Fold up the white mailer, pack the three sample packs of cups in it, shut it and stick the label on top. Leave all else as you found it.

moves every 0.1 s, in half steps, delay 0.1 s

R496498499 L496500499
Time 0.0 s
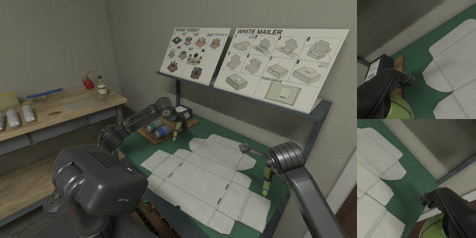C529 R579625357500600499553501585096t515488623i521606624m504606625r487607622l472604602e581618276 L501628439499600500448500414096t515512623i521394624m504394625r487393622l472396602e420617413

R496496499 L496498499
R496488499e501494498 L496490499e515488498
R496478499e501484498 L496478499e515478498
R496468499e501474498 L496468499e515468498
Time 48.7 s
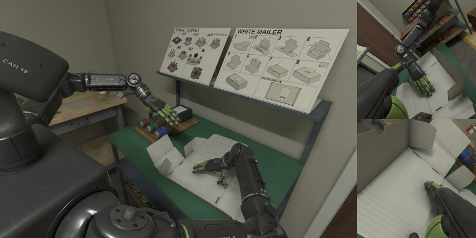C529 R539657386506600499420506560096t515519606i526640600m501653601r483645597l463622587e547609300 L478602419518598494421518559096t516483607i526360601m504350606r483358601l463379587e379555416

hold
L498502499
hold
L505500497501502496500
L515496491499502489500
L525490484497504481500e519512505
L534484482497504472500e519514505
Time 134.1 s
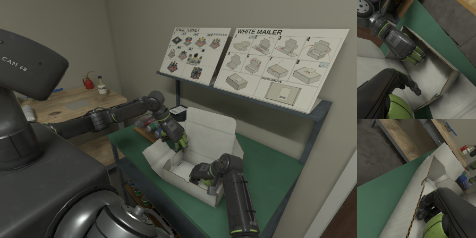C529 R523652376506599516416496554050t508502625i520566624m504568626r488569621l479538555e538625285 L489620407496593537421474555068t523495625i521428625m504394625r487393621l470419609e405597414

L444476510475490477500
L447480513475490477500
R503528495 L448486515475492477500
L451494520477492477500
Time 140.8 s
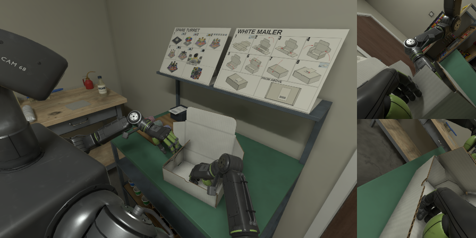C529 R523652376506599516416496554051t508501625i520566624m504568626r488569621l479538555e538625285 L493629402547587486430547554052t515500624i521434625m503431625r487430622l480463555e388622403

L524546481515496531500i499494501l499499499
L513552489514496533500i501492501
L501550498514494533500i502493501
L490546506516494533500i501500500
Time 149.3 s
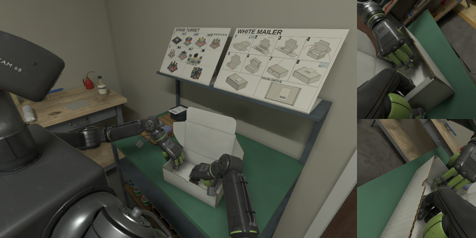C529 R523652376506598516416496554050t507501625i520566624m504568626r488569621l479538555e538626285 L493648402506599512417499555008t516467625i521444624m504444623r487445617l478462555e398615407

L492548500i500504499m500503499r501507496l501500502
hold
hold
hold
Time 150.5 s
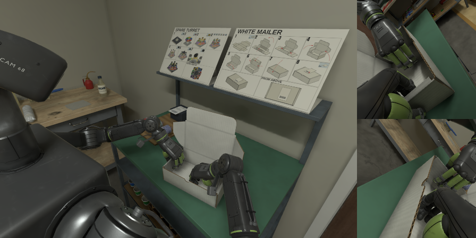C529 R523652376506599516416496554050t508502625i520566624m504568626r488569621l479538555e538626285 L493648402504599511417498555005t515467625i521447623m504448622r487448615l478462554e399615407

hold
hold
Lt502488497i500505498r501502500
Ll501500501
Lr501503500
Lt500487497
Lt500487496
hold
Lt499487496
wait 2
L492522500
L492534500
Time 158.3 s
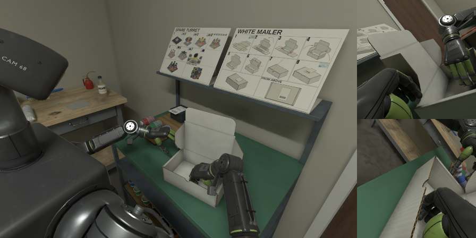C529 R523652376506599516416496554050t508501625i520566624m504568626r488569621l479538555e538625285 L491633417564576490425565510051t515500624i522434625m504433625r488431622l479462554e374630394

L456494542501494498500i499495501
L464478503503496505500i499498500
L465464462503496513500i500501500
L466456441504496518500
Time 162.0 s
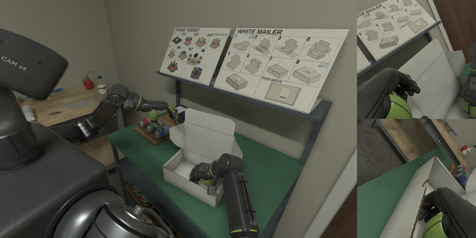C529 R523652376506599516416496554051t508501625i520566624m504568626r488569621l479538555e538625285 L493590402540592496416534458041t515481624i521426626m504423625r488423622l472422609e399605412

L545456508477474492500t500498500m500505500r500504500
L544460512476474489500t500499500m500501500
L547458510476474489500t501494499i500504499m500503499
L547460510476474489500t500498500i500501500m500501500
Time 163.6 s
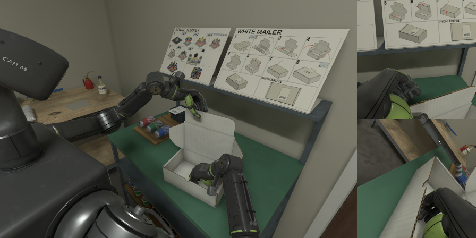C529 R523652376506599516416496554050t508502625i520566624m504568626r488569621l479538555e538625285 L524585409554581478445514418035t515478624i521428625m504428625r488427622l472425609e422596408

hold
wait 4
L498502501
hold
hold
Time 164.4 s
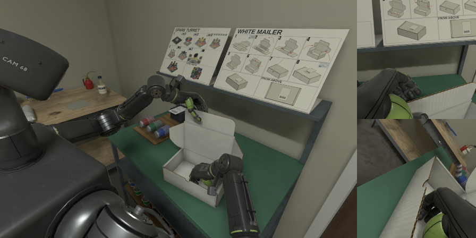C529 R523652376506599516416496554050t508502625i520566624m504568626r488569621l479538555e538625285 L524586409554581478445515418035t515478624i521428625m504428625r488427622l472425609e422596408

hold
Lt500495500i500505500m500505500r500505500l500505500
hold
Lt500495500i500505500m500505500r500505500l500505500
Lt500496500i500505500m500505500r500505500l500505500
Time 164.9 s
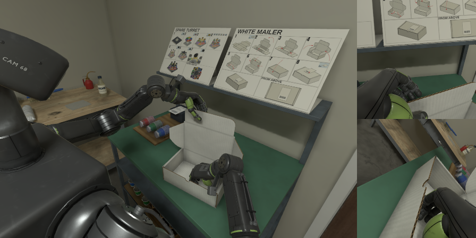C529 R523652376506599516416496554050t508502625i520566624m504568626r488569621l479538555e538625285 L524586409554581478445515418026t515473624i521433625m504433625r488432622l472430609e422596408

Lt500496500i500505500m500505500r500505500l500505500
Lt500496500i500505500m500505500r500505500l500506500
Lt500496500i500506500m500505500r500505500l501506500
Lt500496500i500506500m500505500r500505500l501506500
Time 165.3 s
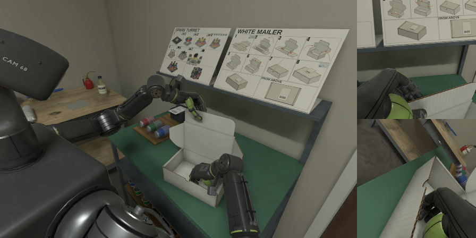C529 R523652376506599516416496554050t508502625i520566624m504568626r488569621l479538555e538625285 L524586409554581478445515418015t515469624i521439626m504439625r488438622l472437609e422596408

Lt500496500i500506500m500505500r500505500l500506500
Lt500496500i500506500m500505500r500505500l500506500
Lt500496500i500506500m500505500r500505500l500506500
Lt500495500i500505500m500506500r500505500
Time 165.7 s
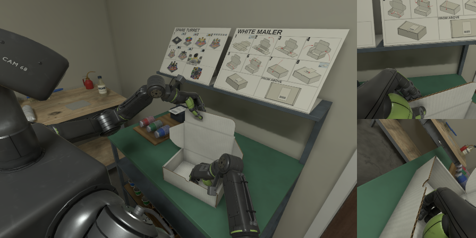C529 R523652376506599516416496554050t508502625i520566624m504568626r488569621l479538555e538625285 L524586409554581478445515418003t515464625i521446626m504445626r488445622l472445610e422596408

Lt500495500r500504500
Lt500495498i500504498m500501499r500507500l500505500
Lt501488495i499508496m500501498
Lt502481492i499511495m500503497
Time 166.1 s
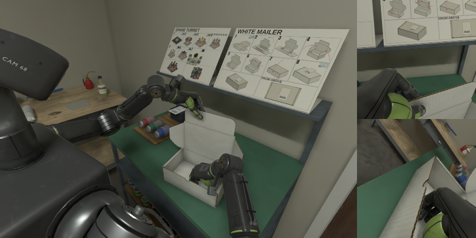C529 R523652376506599516416496554050t508502625i520566624m504568626r488569621l479538555e538625285 L524586409554581478445515418000t515463624i521448626m504448625r487451623l472450610e422596408

Lt502480492i499511495r501504498
Li499512496m500503499r501505498l501501499
hold
hold
hold
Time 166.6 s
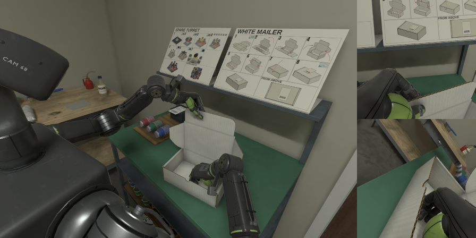C529 R523652376506599516416496554050t508502625i520566624m504568626r488569621l479538555e538625285 L524586409554581478445515418000t515462624i520449626m504449625r487451623l472451609e422596408

L493504494503498497500
L489504489508498494500
L487504486510498492500
L487506486510498492500
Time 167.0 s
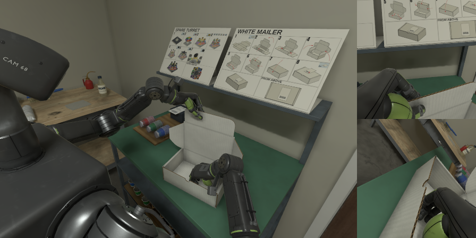C529 R523652376506599516416496554050t508502625i520566624m504568626r488569621l479538555e538625285 L523586408557580482446520418000t515462624i520449626m504449625r487451623l472451609e420599408

L486508484518500488500r501505497l499500500
L484512481527500482500
L484516481530498481500
L486522484530498481500t501481493i500512495l501501500
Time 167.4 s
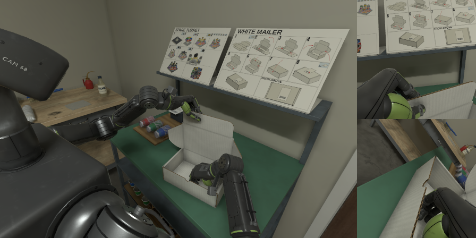C529 R523652376506599516416496554050t508502625i520566624m504568626r488569621l479538555e538625285 L521586404566575494449538423000t516462624i520448626m504449624r487452622l472451609e415605407

L488526484530498481500e467542491
L489530487532498482500
L490536489532500482500t498483493i500514494
L492542492529498483500
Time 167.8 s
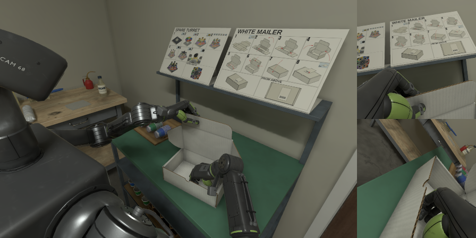C529 R523652376506599516416496554050t508502625i520566624m504568626r488569621l479538555e538625285 L518588401577563511458563435000t518460624i521446626m504449625r487452622l472451609e409614405

L495548495529498483500t499484493i499514494m501504498r501503499
L499554498529498483500
L500556500529498483500e468554465
L501558502527496482500e471554459
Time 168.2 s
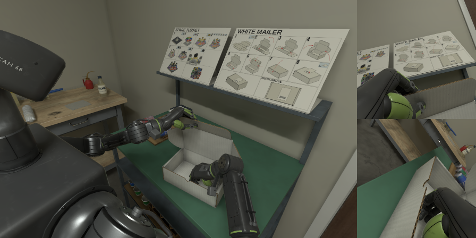C529 R523652376506599516416496554050t507502625i520566624m504568626r488569621l479538555e538625285 L516591398585546524469582452000t521456622i523444627m504447625r487450623l472449610e402624399

R503532497 L503560505527496482500e475554452
L505556505523498485500
L504532507502498499500
L506508508480498511500
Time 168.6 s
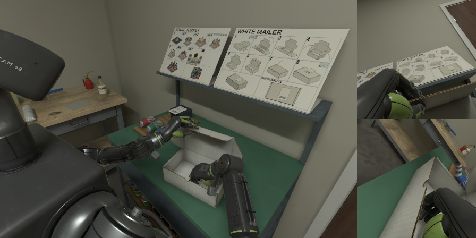C529 R523652376506599516416496554050t508502625i520566624m504568626r488569621l479538555e538625285 L516597398590529532480593471000t518461624i523448626m504446626r486445625l471446611e398632393

L506492510471498515500t499481492i498510496m500506497
L504490507471500515500
L503496503480500511500
hold
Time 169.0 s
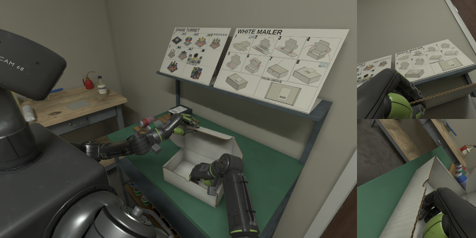C529 R523652376506599516416496554050t508502625i520566624m504568626r488569621l479538555e538625285 L517594399586543527471585457000t518461623i522448626m504446626r486446624l471447611e402625398

L501510502
hold
L500502500500500500500
hold
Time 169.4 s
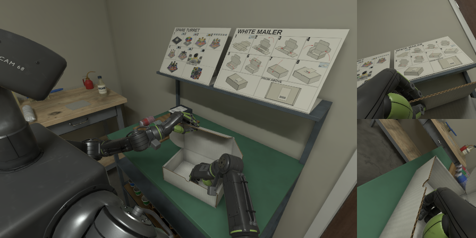C529 R523652376506599516416496554050t508502625i520566624m504568626r488569621l479538555e538625285 L517593399586544526470585456000t519461623i522448626m504447625r486447624l471447611e402625398

Lt499482493i497512495r502507497
hold
L500502500500500500500
hold
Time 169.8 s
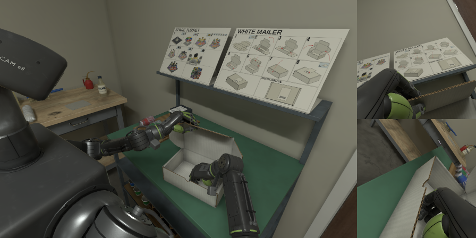C529 R523652376506599516416496554050t508502625i520566624m504568626r488569621l479538555e538625285 L517593399586543526470585457000t518460623i520447626m504447625r487448624l471449610e401625399

Li500514494r501505498
hold
Lt499484494l502502499
Lt500492497i500507498m500502499r500502499l501501500
Lt500501500i499500500m500499500r500499500l500499500
Lt500502500i499498500m500497500r500498500l500498500
Lt500504500i500493501m500496500r501496500l501498500
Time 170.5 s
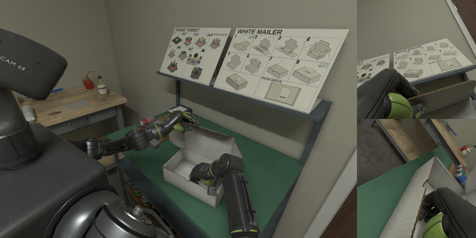C529 R523652376506599516416496554050t508502625i520566624m504568626r488569621l479538555e538625285 L517592398587543526470586458000t519461623i520446627m504446626r486447624l471448610e401625399

Lt499512500i499486499m500488500r501484498l501486499
Lt498524501i500474498m500483500r501474498l502467497
Lt497533501i500472498m500471500r501469498l505464497
Li501477499r501478500l501473497
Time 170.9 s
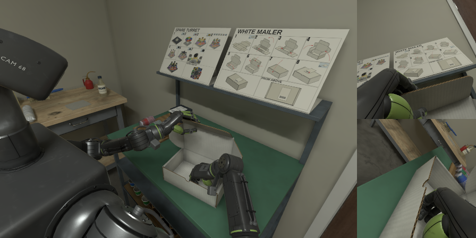C529 R523652376506599516416496554050t508502625i520566624m504568626r488569621l479538555e538625285 L517593399586543526470585457035t517478624i520425626m504431625r487427622l472425610e401625398

Lt499514500m500483500r500486499l500490499
Li501496500
Lt500501500
Ll499500500
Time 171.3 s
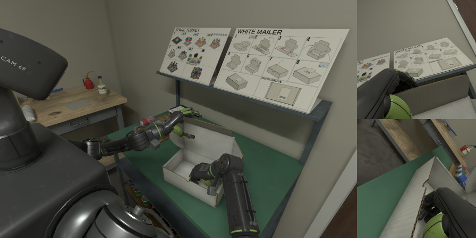C529 R523652376506599516416496554050t508502625i520566624m504568626r488569621l479538555e538625285 L517593399586543526470585457073t515498625i521409625m503410626r488408621l473407608e402625398

Ll499500500
Lr500501500
L491500496491498502500
L480498491484496506500
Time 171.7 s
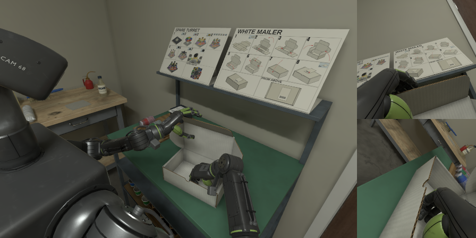C529 R523652376506599516416496554050t508502625i520566624m504568626r488569621l479538555e538625285 L517593399586544526470585456073t515498625i521409625m503409626r488408621l472408608e402625399

L471490484483498510500
L466482481485500510500l500498499
L462472478482500512500
L459462477477500515500e515458529
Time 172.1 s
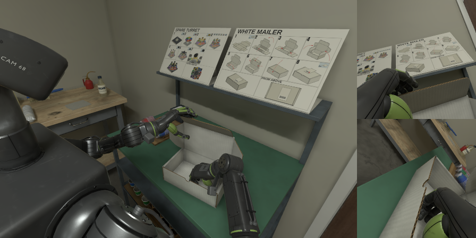C529 R523652376506599516416496554050t508502625i520566624m504568626r488569621l479538555e538625285 L510590395582553521465576446073t515498625i521409625m503409626r488408621l473409608e402622401

L454462479476504519500e510450534
L449470489480508522500e491452533
L444484500488516524500
L441498511494522523500l499497499
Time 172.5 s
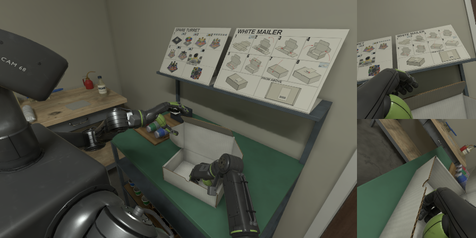C529 R523652376506599516416496554050t508502625i520566624m504568626r488569621l479538555e538625285 L499583391575566509453561437073t515498625i521409625m503409626r488408621l473409609e400611408

L437506519498526522500
L437508520501528521500
L439510519503528521500
L445512521505528522500
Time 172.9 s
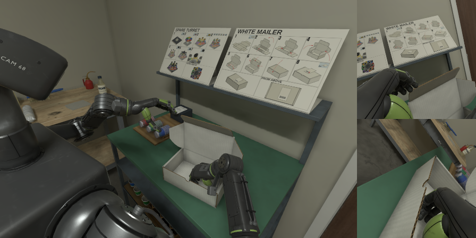C529 R523652376506599516416496554051t508501625i520566624m504568626r488569621l479538555e538625285 L485584395563578495433552447073t515498625i521409625m503409626r488408621l472407608e380603413

L453516521508528519500
L463522523513528514500
L469526523517528513500
L472526521519526513500
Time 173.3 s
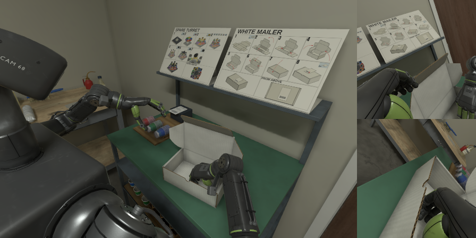C529 R523652376506599516416496554051t508501625i520566624m504568626r488569621l479538555e538625285 L475588400551585490417546467073t515498625i521409625m503409626r488408621l472407608e365598412

L471526523520526511500
L471526523520528511500
L471526523519528513500
L472524521519528513500
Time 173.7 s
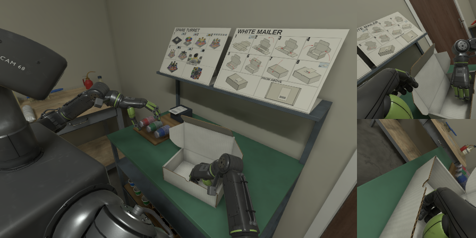C529 R523652376506599516416496554051t508501625i520566624m504568626r488569621l479538555e538625285 L468593405541591493409541491073t515498625i521409625m503409626r488408621l472407608e358595410

L472524521520526511500
L472524521520526511500
L479520517514520510500
L492510506
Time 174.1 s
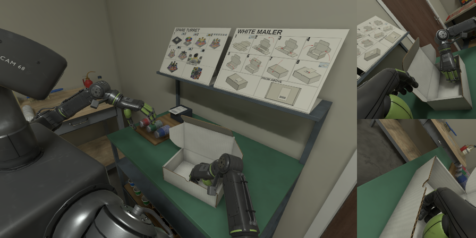C529 R523652376506599516416496554051t508501625i520565624m504568626r488569621l479538555e538625285 L461598410533595499406532514073t515498625i521409625m503409626r488408621l472407608e356594409

L500504500502502501500
hold
hold
R504528507
